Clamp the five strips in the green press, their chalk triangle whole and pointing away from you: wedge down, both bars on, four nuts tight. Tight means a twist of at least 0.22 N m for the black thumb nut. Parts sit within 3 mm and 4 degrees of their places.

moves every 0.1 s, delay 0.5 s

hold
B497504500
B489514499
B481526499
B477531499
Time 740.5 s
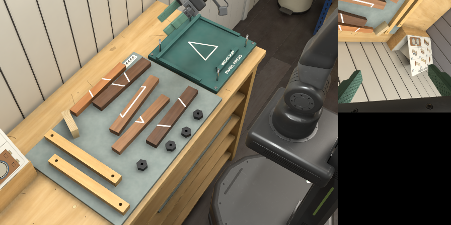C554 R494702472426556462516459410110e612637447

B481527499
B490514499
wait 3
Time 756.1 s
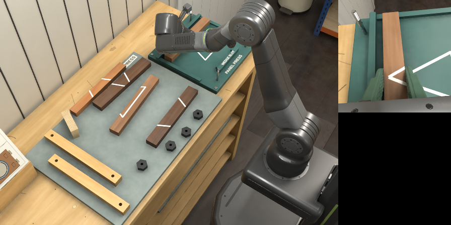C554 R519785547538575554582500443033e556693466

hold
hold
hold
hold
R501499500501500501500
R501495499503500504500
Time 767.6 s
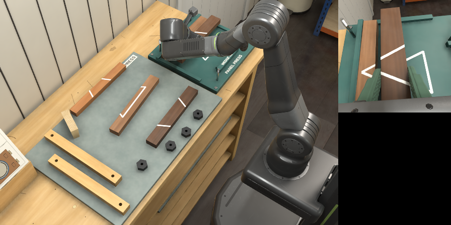C554 R524778537539573556582500442042e563687458

R502503501
R502502500
R501502500501500499500
R501502500502500498500
R500502499502500498500
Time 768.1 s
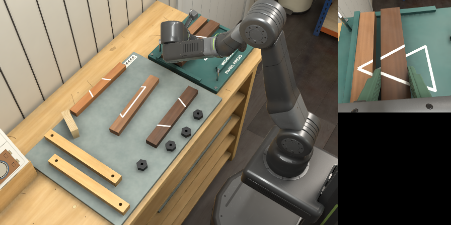C554 R524783537538575554582500442042e562688459

R500502499
R501501499501500500500
R501500499
hold
hold
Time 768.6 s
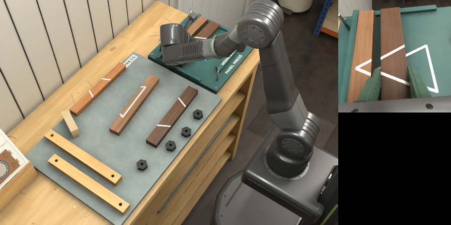C554 R524785537540573556582500442042e560689459

R500500499500500500510
R500500499500500500506
hold
R501500500
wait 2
R501498499
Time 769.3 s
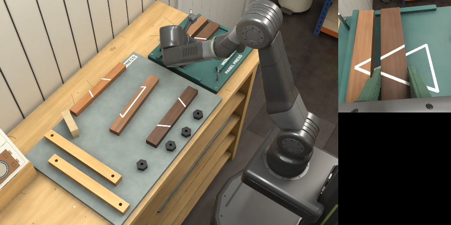C554 R524785537540572556582500442042e560689459

R502494500502500503500
R503491501505500507500
R504492503507500511500
R505495505508500512500
R504496506508500510500
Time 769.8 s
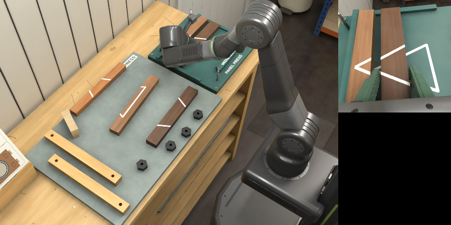C554 R524785537540572556582500442048e560689459

R502497506506500508500
R497498505
R495499505
R493499505
R494499504
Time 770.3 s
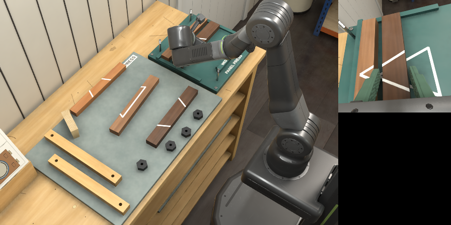C554 R526782539528571565580520443048e567685457

R496499502
hold
hold
hold
R503488498499500499500
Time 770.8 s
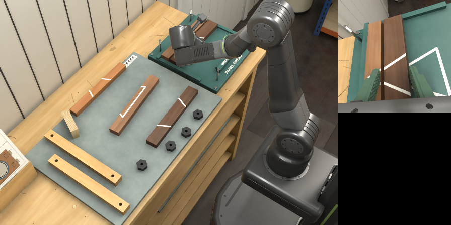C554 R523782541525570567579525444048e566686458

R504475496497499496500
R500462494495494492500
R491457493494488489497
R480468489495479491500
R471485486497471495500
R465496484498466497500
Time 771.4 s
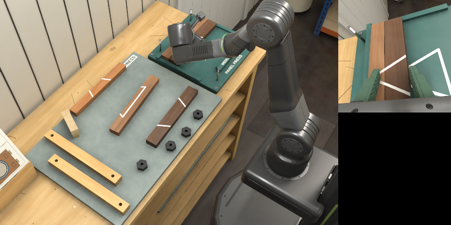C554 R524777541527571565580521444048e568685457

R463500483499465499500
R463502481499464500500
R464503481499464500500
R464502480499464499500
R464503480499464499500
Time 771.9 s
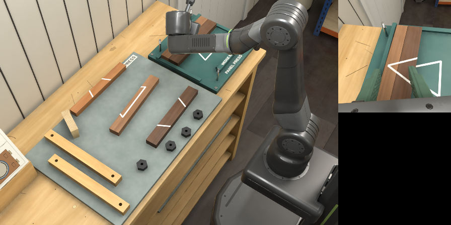C554 R512764535508573568598506481045e575681450

R465503480500465499500
R467502480500467500500
R471502481500470499500
R474502483500473499500
R476502483500474499500
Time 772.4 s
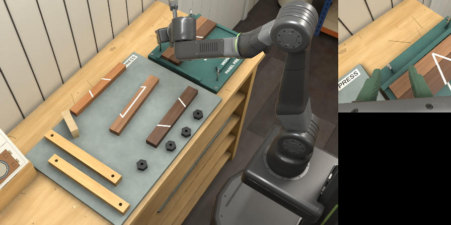C554 R492766525467574558589504545045e579680447

R476502483500473499500
R475501481500471499500
R472502479500469499500
R471502477500466499500
R470502477501464499500
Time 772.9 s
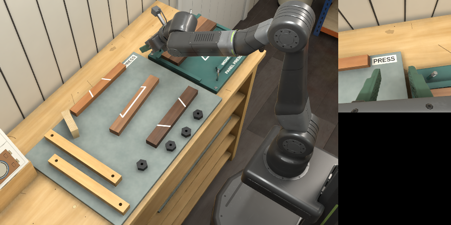C554 R476767515443575533554503584045e577681448

R470502476501464499500
R471503476501464499500
R472503477501464499500
R473502477501464500500
R474502478501465500500
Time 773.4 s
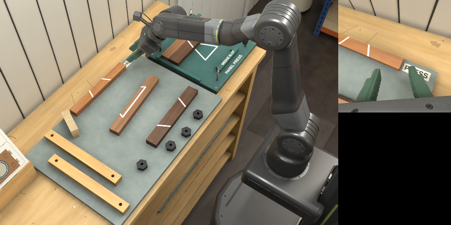C554 R461768505435576498498502600045e567685455

R477502480501468500500
R482502484500475500500
R488501488500482500500
R495500494500490500500
hold
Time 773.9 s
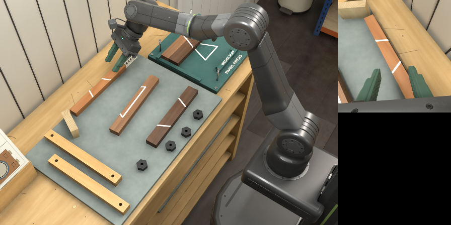C554 R445770493451578461438500578045e548697464

hold
hold
R495508493497501502500
R491517487495500504500
R491525486495500504500
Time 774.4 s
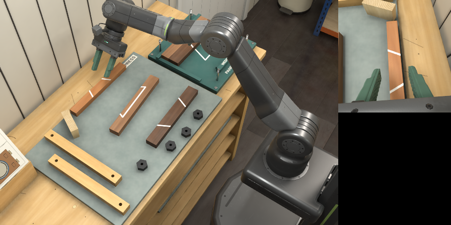C554 R439771488464578449418500557045e538706467

R494527490496500503500
R498526495
R500521498
R501511500
hold
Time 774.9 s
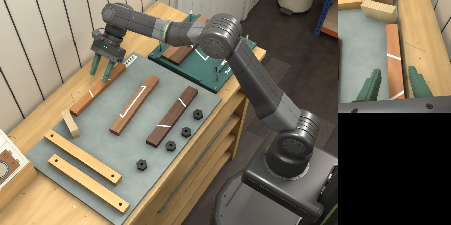C554 R436777484461573445418500557045e536708467

R501499500
R501499500500500500473
hold
hold
hold
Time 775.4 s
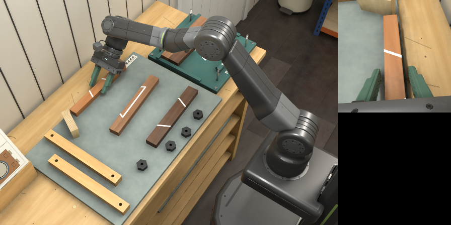C554 R435786482460572443418500557045e533711468

hold
hold
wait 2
R501487499
R502474499
R503462500
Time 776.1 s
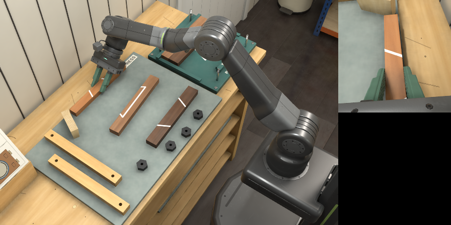C554 R435786482460572443418500557029e533711468

R506458503
R517459509
R531466515
R544479522
R552492526
R556499528500500500500
R557499529
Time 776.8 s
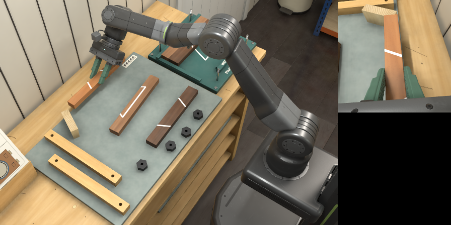C554 R437770483460572443418500557029e539705467

R557499529
R557500528
R557500528
R557499528
R556499529
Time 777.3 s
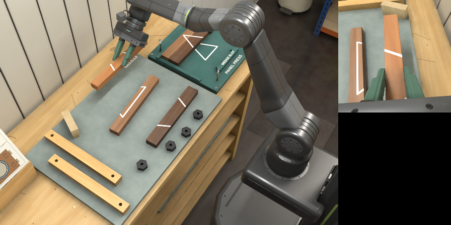C554 R462763496459572443418500558029e556694470

R556500529
R556500528
R556500528
R556502528
R553505526
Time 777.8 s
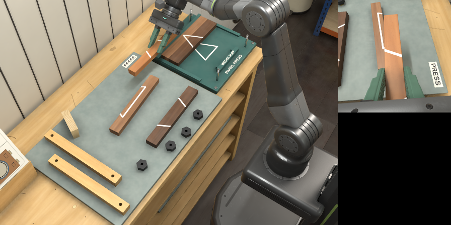C554 R492763511459572443418500558029e570689473

R542516521
R530527515
R516531508
R507526502
R502515499
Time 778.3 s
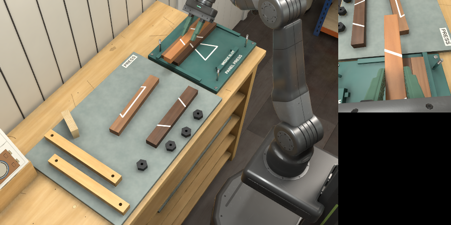C554 R522764526459572443418499558029e580688479

R500505499
hold
hold
hold
hold
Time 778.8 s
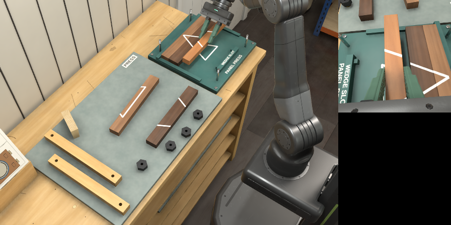C554 R533777532460572443418500558029e581692486

hold
R500498498
hold
R500499498
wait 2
R501502499501500499500
R501506500501499498500
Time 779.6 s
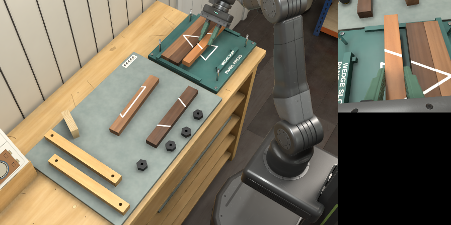C554 R532777532460572443418500558029e581692485

R500510500502499498500
R500511500502500498500
R500509498
R500507497501500500500
R499504497
R499501498499500501500
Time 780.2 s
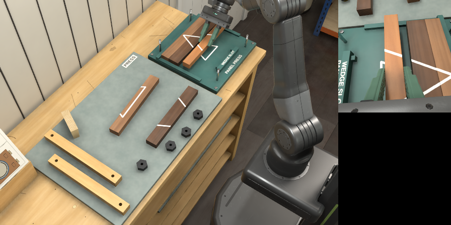C554 R532780532462574444418501557029e580692486

R500501498
R500502499498500501500
R501502499498500501500
R501502500499500501500
hold
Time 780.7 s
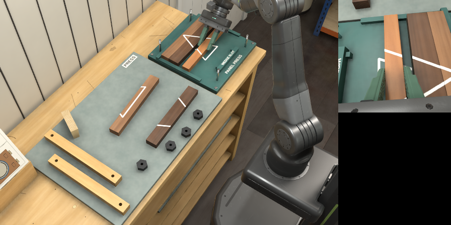C554 R532784532462574445418501557029e579693487

hold
hold
R500500499500500500510
R500500499500500500506
hold
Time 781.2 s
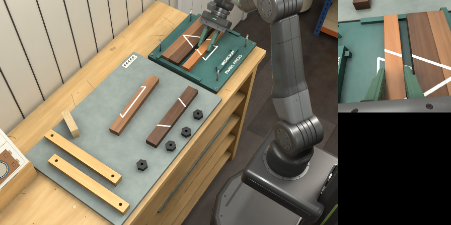C554 R532785532461572443418501557029e579694489

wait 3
R501497498502500502500
R501493498505501506500
R501491498508501511500
R501494498510500514500
R501496499510500514500
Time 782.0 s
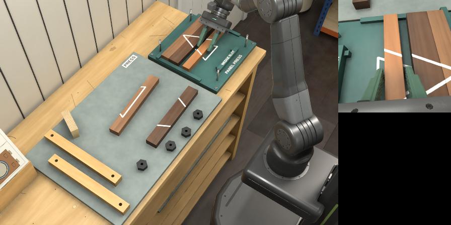C554 R532785532461572443418501557035e579694489

R501497499509500514500
R499497500507500511500
R495498503504500505500
R492499505
R491499505
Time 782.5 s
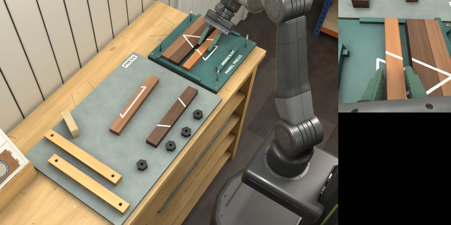C554 R532782532447570453420477556035e584690483

R494499503
R497499501
hold
hold
hold
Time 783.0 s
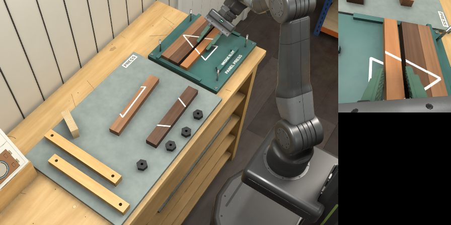C554 R530782534440568457423466554035e585689483

R503487497498500498500
R504474494496500494500
R502462486493500489500
R497459476491500485521
R489471460493499486500
R483488446497499490500
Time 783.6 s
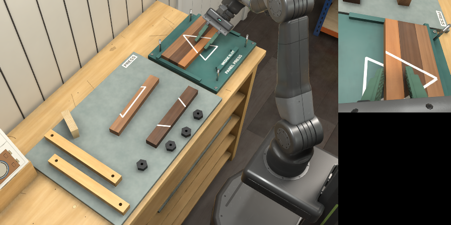C554 R529780534441568456423468555035e585689483

R480500439500499494500
R480504437501499496500
R479505437501499496500
R479505438502499496500
R480506438502499496500
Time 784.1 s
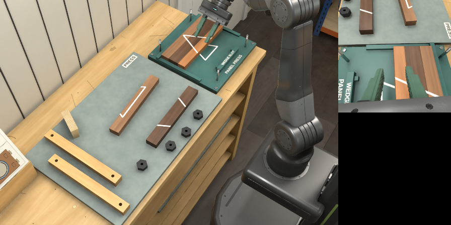C554 R526765518457574448418491557044e585683469

R480506438501499497500
R480506440501499497500
R481505444501499497500
R485504455501499497500
R489502469
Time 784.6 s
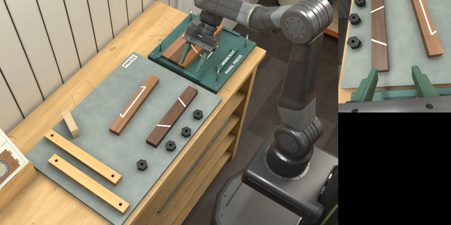C554 R514768485464579450417496555056e589678450

R494501484500500499500
R499500495500500500500
hold
hold
hold
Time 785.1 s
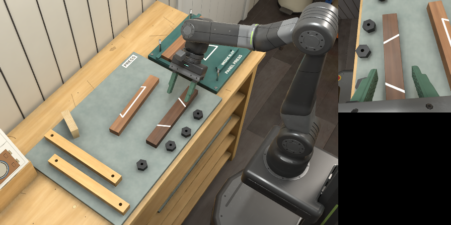C554 R505771459469581451416500553056e591677442

hold
R500500501
hold
R500500501
hold
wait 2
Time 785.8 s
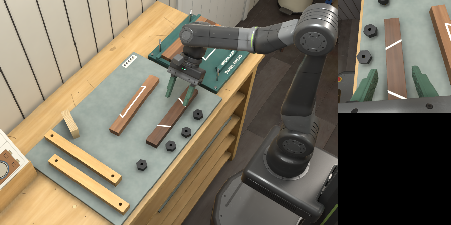C554 R505771458469581451416500553056e592677441

R497509492497500502500
R493518485495500503500
R492525485495500503500
R494527490496500502500
R497526495
R499522499499500501500
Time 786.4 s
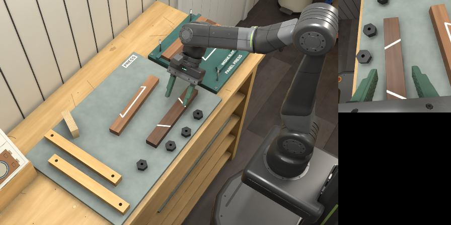C554 R504772457468580450416499553056e591677442

R501512500
hold
hold
R501499500500500500472
hold
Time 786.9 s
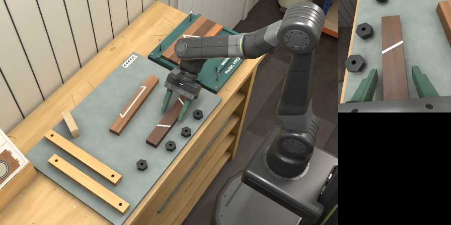C554 R501786452466576445415500553056e581679446

hold
hold
hold
hold
hold
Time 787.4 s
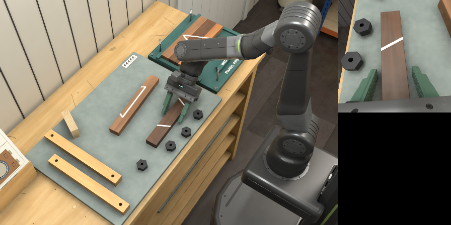C554 R501787452465576445415500553050e581679446

hold
R500487500
R500474500
R501462500501501500500
R502457502500504500500
R504459510500512500500
R506467519500521501500
R509481525500528501500
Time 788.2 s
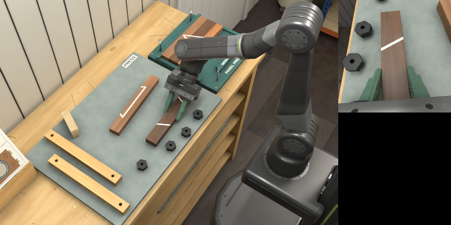C554 R501782452465576445415500553039e584679445

R510493528500532500500
R510499530500533500500
R510500531500533500500
R511500531500533500500
R512500531500534500500
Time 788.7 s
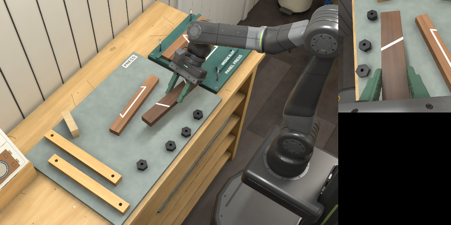C554 R504764459451576457434499575039e601676437

R513500531501533500500
R513500530501532500500
R512500528500530500500
R511500525500528500500
R511500524501527500500
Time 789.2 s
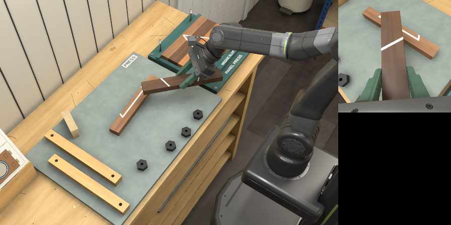C554 R509764476435576493490500599039e614676431

R511499523501526500500
R511499524500527500500
R513500526500528500500
R515500528501531500500
R516500528501533500500
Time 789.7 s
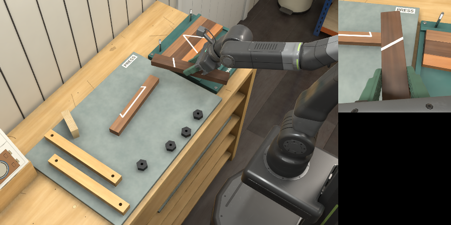C554 R516764490442576528543500590039e620677430

R517500528500533500500
R518499528500533501500
R518499528500534501500
R518500527500534500500
R518500526500534500500
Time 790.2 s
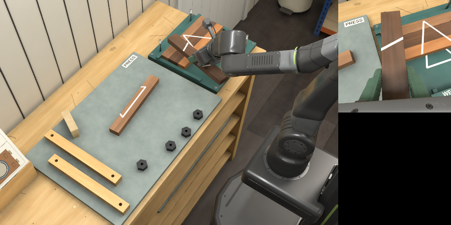C554 R524764504465576554583500555039e614676432

R519500525500534500500
R519500524500533500500
R518503522500532500500
R514515518500528500500
R511528514500521500500
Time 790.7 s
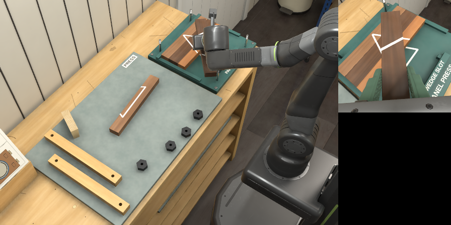C554 R533764519502576565600500496039e600676438

R507532508500512499500
R503527502
R501515499500501500500
R501504499
hold
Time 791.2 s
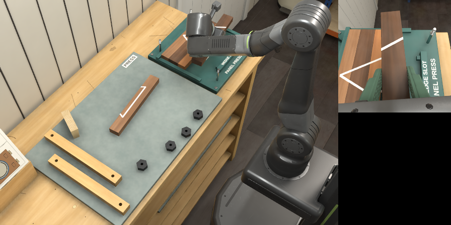C554 R541770530535576555584500446039e582679449

hold
hold
R499503499
R499507499499499501500
R499510499498499502500
R501510499498500502500
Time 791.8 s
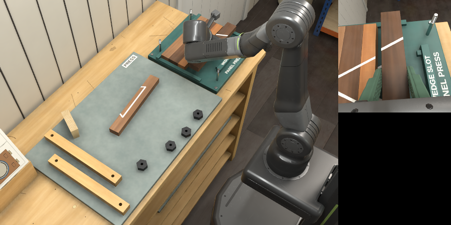C554 R542778530537576553582500442039e578681452

R501509500
R502506501
R501503501
R501502501501500500500
R501502500502500499500
R501502499502500498500
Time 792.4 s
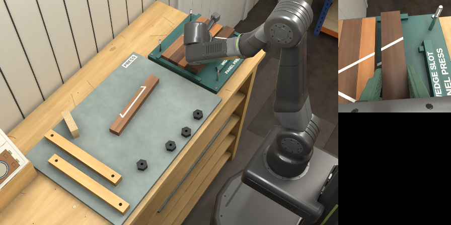C554 R542782530535578551582500443039e576682453

R501502499502500499500
R500502499
hold
hold
R500500499500500500500
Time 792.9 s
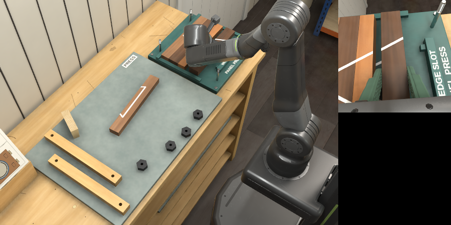C554 R542785531536577553582500443039e574682454

hold
R501499500
R501499500
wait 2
R500499499500500500510
R500499499500500500506
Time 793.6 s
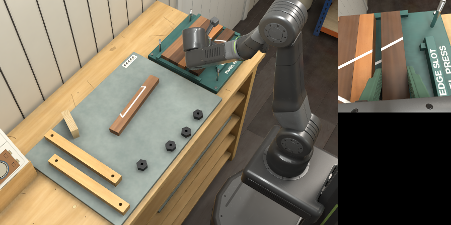C554 R542785531537576554582500443039e574683454

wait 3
R501496500502500503500
R502492499505500506500
R502491499507500510500
R501494499508500512500
R500496500508500511500
R498497501507500509500
